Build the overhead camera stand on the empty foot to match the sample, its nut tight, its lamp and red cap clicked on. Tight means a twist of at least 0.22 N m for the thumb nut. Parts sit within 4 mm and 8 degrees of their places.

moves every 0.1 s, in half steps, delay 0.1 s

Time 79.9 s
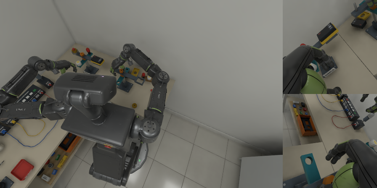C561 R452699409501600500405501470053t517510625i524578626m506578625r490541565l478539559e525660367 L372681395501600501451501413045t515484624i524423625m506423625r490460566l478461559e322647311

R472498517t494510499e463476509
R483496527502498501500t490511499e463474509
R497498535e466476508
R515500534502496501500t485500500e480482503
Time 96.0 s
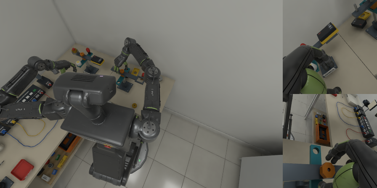C561 R458699415501600499420500440047t515516624i524577625m506578625r490540566l478539560e512653369 L371681395501600501451501413045t515484624i524423625m506423625r490460566l478461559e322647311

Rt500505500i500496500m500495500
hold
Rt500504500i500496500m500495500
Rt500504500i500496500m500495500
Rt500504500m500495500
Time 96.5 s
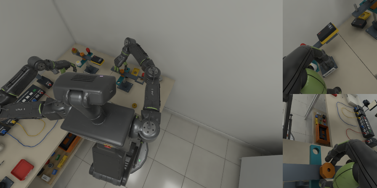C561 R458699415501600499420500440037t516521624i524573625m506572625r490540566l478539560e512653369 L371681395501600501451501413045t515484624i524423625m506423625r490460566l478461559e322647311

Rt499504500i500497500m500501500
Rt499504500i500497501m500501500
Rt500504500i500497501
Rt500501500i499500500m500499500
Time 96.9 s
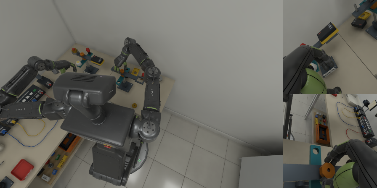C561 R458699415501600499420500440031t515525624i524569626m506572625r490540566l478539560e512653369 L371681395501600501451501413045t515484624i524423625m506423625r490460566l478461559e322647311

Rt501512497i499494498m500493498r500500498l501500499
Rt502521493i498489496m499489496r500500497l501500497
Rt503528490i498485496m499486495r500500497
R501498498502522501500r500500497l501500497
R501496498502552501500t502527490i498485496m500486495r500500497e571496492 Le500500500
R504496497500568500500t504530488i498484495m500484494r500500497l500500498
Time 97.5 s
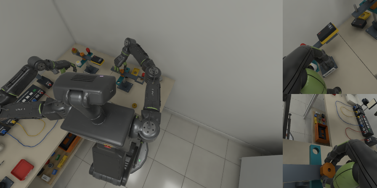C561 R458699415501600500416501445026t515528624i524568625m506570625r490540562l479539556e515653369 L371681396501600501451501413045t515484624i524423625m506423625r490460566l478461559e322647311

R504496497500572500500t507534485i498483494m499482493r500500497l500500498
R503496499502574501500t510537483i497482494m499479492l500500498
R503496502502574501500t511537483r500501497l500501498e559470480
R503496502502560501500t512537483m499478491l500501498
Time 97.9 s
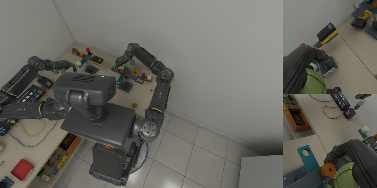C561 R458699414501600499400501493024t510529623i524566625m507571625r491540559l479539554e532652365 L371681395501600501451501413045t515484624i524423625m506423625r490460566l478461559e322647311

R503496502502542501500
R504496505502530501500t512537483r499501499l500501499
R504496505501526498500
R505496503501526498500
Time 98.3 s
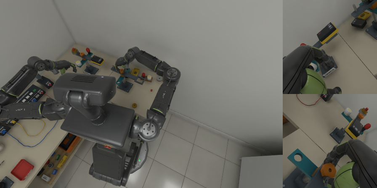C561 R458699414500600499403500526024t510529623i524566625m507571625r490541557l479541552e539646362 L371681395501600501451501413045t515484624i524423625m506423625r490460566l478461559e322647311

R507496504503526499500t513537483r500502499l500501499
R506496506502528501500
R506496506500528500500
R506496506501526498500t513537482i497482493
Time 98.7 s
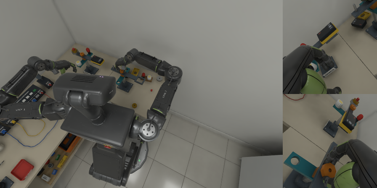C561 R458699414500600499410501543024t511529624i524566625m508571625r490543556l478542551e541643361 L371681395501600501451502413045t515484624i524423625m506423625r490460566l478461559e322647311

R506496506503526499500
R503498499500498500500
Rt514537482
hold
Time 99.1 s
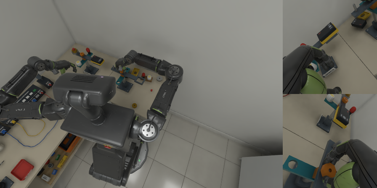C561 R457699414500600499414501551024t513529623i525565625m508571625r490543556l478542551e541640361 L371681395501600501451502413045t515484624i524423625m506423625r490460566l478461559e322647311

hold
hold
Rt508532486i497484495m498481493
Rt503514496i498493498m499492497
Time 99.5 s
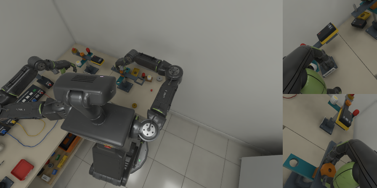C561 R457699414500600499413501549024t516529624i525566625m507571625r490543556l478542551e541641361 L371681395501600501451501413045t515484624i524423625m506423625r490460566l478461559e322647311

Rt500499500i500501500m500501500
Rt500497500i500503500m501503500
Rt501496500i500505500m500504500
Rt501484500i500515500m500514500r500498504l500498503
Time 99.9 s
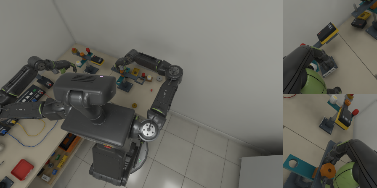C561 R458699414500600499413501549030t515526624i525569625m508573625r490543556l478542551e541641361 L371681395501600501451501413045t515484624i524423625m506423625r490460566l478461559e322647311

Rt500474500i500529499m499523500r500499504l500499503
Rt500479500i499520500m499515500r500498507l501498506
Ri499509500l501500504
Rt500497500i499499501r500500503l500500503
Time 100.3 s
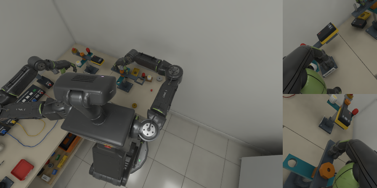C561 R458699414500600499413501550076t515502624i524594625m507593625r490541562l478540556e541641361 L371681395501600501451501413045t515484624i524423625m506423625r490460566l478461559e322647311

Rr500500502l500500502
R509488500500504500500i500499500r500500502
R521478507500508500500
R546490521500516500500r500500502l500500501
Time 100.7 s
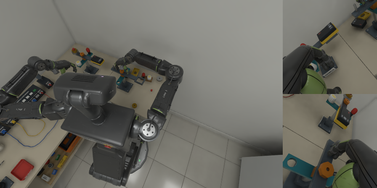C561 R459698415501600499414501551077t515501624i524592626m506593625r490541565l478540558e541640361 L371681396501600501451501413045t515484624i524423625m506423625r490460566l478461559e322647311

R573514534502524501500
R588536536502530501500l501499501e535508483
R589544529500530500500
R588546522500530500500
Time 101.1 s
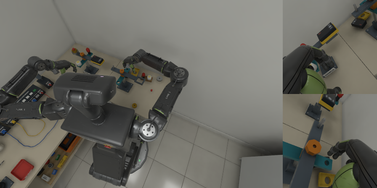C561 R474702422500600499425501566077t515501624i524592625m506593625r490541566l479539559e547641357 L371681395501600501451501413045t515484624i524423625m506423625r490460566l478461559e322647311

R589548518500532500500
R590550516501532498500
R587548517501532498500e528510479
R589548518502532501500e523512483
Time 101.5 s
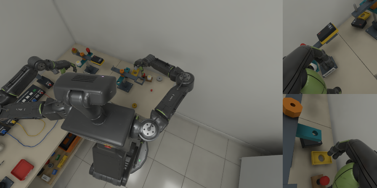C561 R493713426500600499442501582077t515501624i524592625m506593625r490541566l479539560e555645352 L371681395501600501451501413045t515484624i524423625m506423625r490460566l478461559e322647311

R589548518502530501500
R590550516501532498500
R590550516501532498500
R589548518501530498500
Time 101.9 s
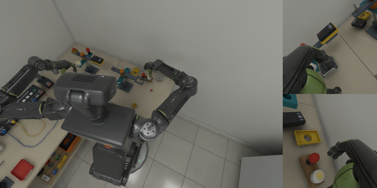C561 R512724430500600499464501593077t515501624i524592625m506593625r490541566l479539560e560648348 L371681395501600501451501413045t515484624i524423625m506423625r490460566l478461559e322647311

R589548518500530500500e507522495
R587548517500530500500
R586548514501530498500
R569542509503522499500
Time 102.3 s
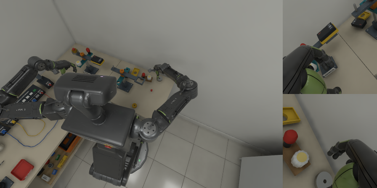C561 R531735434500600499485501599077t515501624i524592625m506593625r490541566l479539560e562654347 L371681395501600501451501413045t515484624i524423625m506423625r490460566l478461559e322647311

R543532501
R522518498500504500500
hold
hold
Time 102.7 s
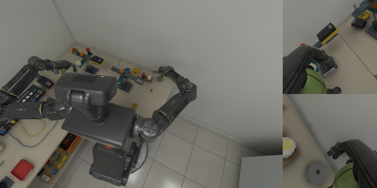C561 R539742435500600499493501600077t515501624i524592625m506593625r490541566l479539560e563659346 L371681395501600501451501413045t515484624i524423625m506423625r490460566l478461559e322647311

hold
hold
hold
R498498499
hold
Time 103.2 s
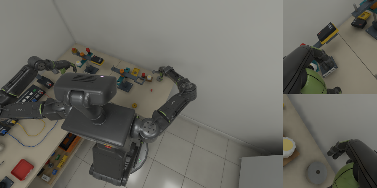C561 R539741435500600499493501600077t515501624i524592625m506593625r490541566l479539560e563659346 L371681395501600501451501413045t515484624i524423625m506423625r490460566l478461559e322647311

hold
hold
R497516496500498500500t500506500i500495500m500495500
R495534497500496500500
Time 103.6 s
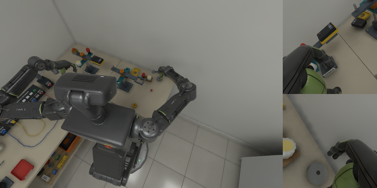C561 R539742435500600499493501600077t515501624i524592625m506593625r490541566l479539560e562659346 L371681395501600501451501413045t515484624i524423625m506423625r490460566l478461559e322647311

R494540499t500506500i500495500m500495500
R498536499t500505500i500495500m500495500e487518507
R501528498t500505500i500495500m500495500e489514508
R501516498t499505500i500495500m500495500
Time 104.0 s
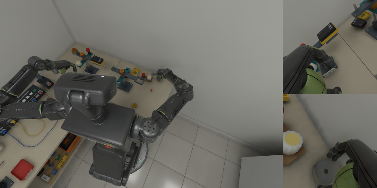C561 R538750435500600499492501600062t516509624i524585625m506585625r490541566l479539560e560664348 L371681396501600501451501413045t515484624i524423625m506423625r490460566l478461559e322647311

R501506498t499505500i500495500m500495500
Rt500504500i500495500m500495500
Rt500504500i500495500m500495500
Rt500504500i500501500m500495500
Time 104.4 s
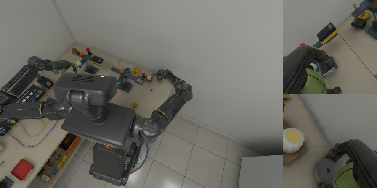C561 R538752435500600499492501600051t515514624i524580625m506579625r490541566l479539560e559665348 L371681395501600501451501413045t515484624i524423625m506423625r490460566l478461559e322647311

Rt500499500i500501500m500495500
Rt501507499i499496499m500497499r500500499
Rt501521496i499488498m500491497r500500497l500500498
Rt503534491i498483497m500485495l500500497
R499494497t503536490i498483497m499484495r500500497l501500497
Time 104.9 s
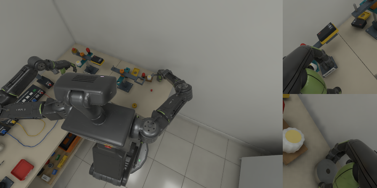C561 R538752435500600499492501600047t515515624i524578625m506577625r490541565l479539559e559665348 L371681395501600501451501413045t515484624i524423625m506423625r490460566l478461559e322647311

R492474498502500501500t503536490i498482497m499482495r500500497l501501497
R479452497r500500497
R453432494t502535490r500500497l500500498
R428424489r500500497l500500498
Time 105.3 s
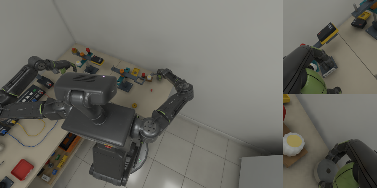C561 R536748435500600500492500600045t516517624i524577625m505576625r490541561l479540555e560662348 L371681396501600501451501413045t515484624i524423625m506423625r490460566l478461559e322647311

R415424489e490456513
R410428489499500502500r500501497l500501498e480456519
R410432489e478462520
R412428490e471460523
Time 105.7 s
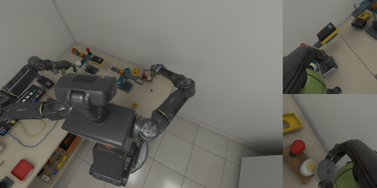C561 R518733433500600500492500600045t515516624i524576625m505576625r490541558l479540553e559653350 L371681395501600501451501413045t515484624i524423625m506423625r490460566l478461559e322648311

R413432488m501482494r499501499l500501499
R413432488
R410430489500498500500
R410432489500496500500r500501499e455462523
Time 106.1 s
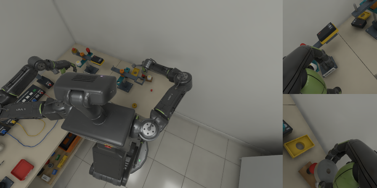C561 R499718431499600500492500600045t515516624i524576625m506576625r490542557l478541551e553645354 L371681396501600501451501413045t515484624i524423625m506423625r490460566l478461559e322647310

R409434486500494500500e451462523
R409436486500494500500e446466522
R409436486499492502500e444470522
R408436488499492502500e442468518
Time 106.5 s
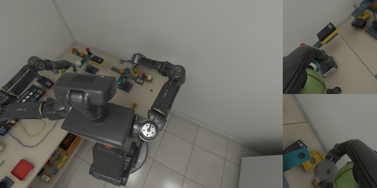C561 R479705429500600500488500599045t515516624i524576625m506576625r490543556l478541551e542638359 L371681396501600501451501413045t515484624i524423625m506423625r490460566l478461559e322647311

R409436486500492500500e436468517
R409436486500492500500e432470515
R408438485500490500500e431474512
R409444483500488500500
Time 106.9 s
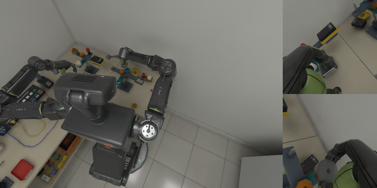C561 R459692427500600499482501598045t515516624i524576625m506576625r490543556l478541551e529631363 L371681396501600501451501413045t515484624i524423625m506423625r490460566l478461559e322647311

R418466484502486501500e442506513
R434490486502486501500e456534517
R465508489500490500500e476540514
R491512495e491528509
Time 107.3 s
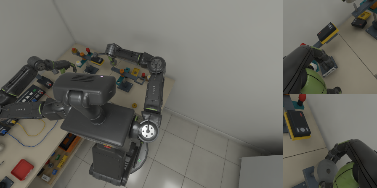C561 R441685425500600499473501596045t515516624i524576625m506576625r490543556l478541551e517632366 L371681395501600501451501413045t515484624i524423625m506423625r490460566l478461559e322647311

R504508497e497516505
R504504497
hold
hold
